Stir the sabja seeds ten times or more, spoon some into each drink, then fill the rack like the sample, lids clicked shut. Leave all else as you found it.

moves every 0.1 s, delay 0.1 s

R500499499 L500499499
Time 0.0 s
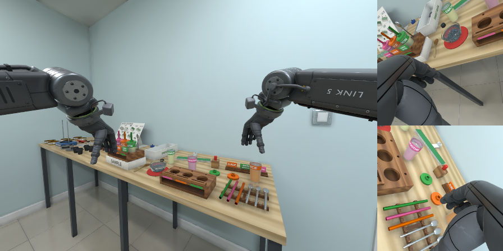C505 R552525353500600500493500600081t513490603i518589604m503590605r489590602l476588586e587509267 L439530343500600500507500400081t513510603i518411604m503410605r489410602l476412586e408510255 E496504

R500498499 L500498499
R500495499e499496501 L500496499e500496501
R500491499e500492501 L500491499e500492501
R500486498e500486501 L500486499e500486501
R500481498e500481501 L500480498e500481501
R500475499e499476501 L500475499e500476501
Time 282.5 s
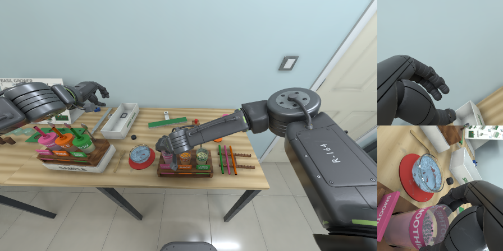C543 R476621335513594533406501534050t513508605i520571605m505571605r491536547l482535542e562547310 L420565353500586552501552414020t512477605i520444605m505444605r492466556l482467550e374548251 E500543

R501513499
hold
hold
hold
hold
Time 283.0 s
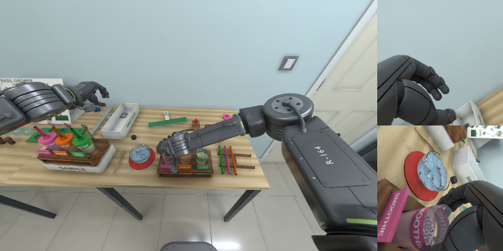C543 R476625335513593533406501534050t512508605i520571605m505571605r491536547l482535542e561551311 L420565353500586552501552414020t512477605i520444605m505444605r492466556l482467550e374548251 E500543

R502501499t500513499i499493500m500494500
Rt500506500i500497500m500497500
Rt501500500i500501500m500500499
Rt501499500m500501500
Rt500498500i500502500m500502500
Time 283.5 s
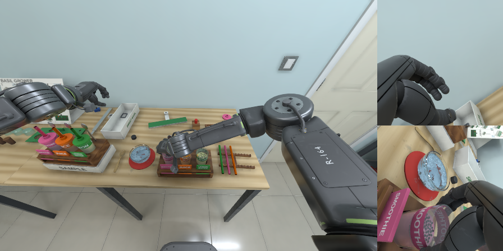C543 R477625335513594533406501534053t512507605i520572605m505573605r491536547l482535542e561552311 L420565353500586552501552414020t512477605i520444605m505444605r492466556l482467550e374548251 E500543

Rt500498500i500502500m500502500
R501499499t500496500i500504500m500503500
Rt500491500i500508500m500508500r500498502l500499503
Rr500499503
Rr500498505l501498505
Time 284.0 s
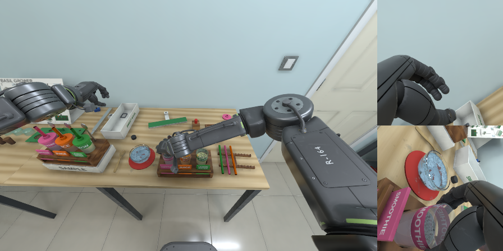C543 R477626335513594533406501534069t512498605i520580605m505580605r491535549l481534545e561552311 L420565353500586552501552414020t512477605i520444605m505444605r492466556l482467550e374548251 E500543

Rr500499503l501499502
Rt501500500r500500502l500500501
Rr500500502l500500501
hold
Rr500500502
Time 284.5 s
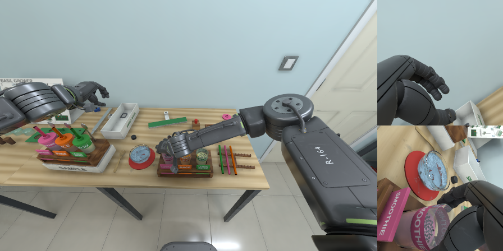C543 R477626335513594533406501534072t513497605i520581605m505582605r491534553l482533548e561552311 L420565353500586552501552414020t512477605i520444605m505444605r492466556l482467550e374548251 E500543

Rr500500502l501500501
Rl501500501
R501496499l500500501
R501484499l500500501
R504473498500501501500t500503500i500496500m500496500l500500501e504480498
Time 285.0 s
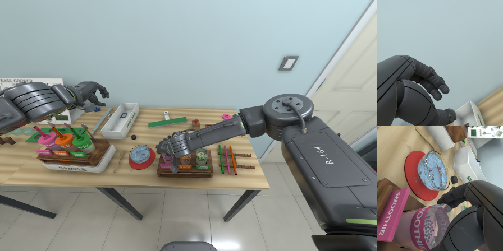C543 R477625335513594533406501534072t513497605i520581605m505582605r491534555l482533549e561551311 L420565353500586552501552414020t512477605i520444605m505444605r492466556l482467550e374548251 E500543

R514468494499505502500t500509500i500491500m500490500e513478496
R526471489499510503500t500511500i500489500m500488500e525481494
R541479484498515504500t500511500i500490500m500489500e539489491
R553486480498519504500t500503500i499499500m500498500e547496488
R560491477497522505500t500499500i499500500m500499500e551501485
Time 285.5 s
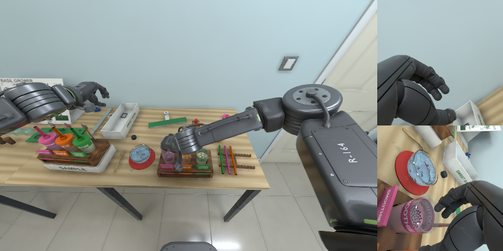C543 R487614331513595530412497547047t513510605i520569606m505568605r491534555l482533550e572544308 L420565353500586552501552414020t512477605i520444605m505444605r492466556l482467550e374548251 E500543

R562493476497524505500t500502500i500498500m500498500
R562493475497524505500t500504500
R562494475497524505500t500499500i501500500m500499500
R562494476497524505500t500501500i500499500m500499500e551504471
R563494480497524505500t500506499i500497499m500497499r500500499e551503466
